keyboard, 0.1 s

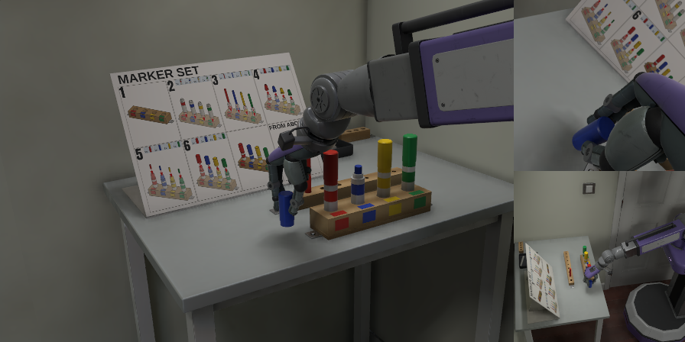R 34 358 843, 0 100 0, -57 0 82, 17, tips 16 32 122, 24 64 123, 7 63 123, -8 28 67, -17 30 58. Base. Camera 425, -2 33 94, 100 5 0

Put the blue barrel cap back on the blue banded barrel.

> r22 x15
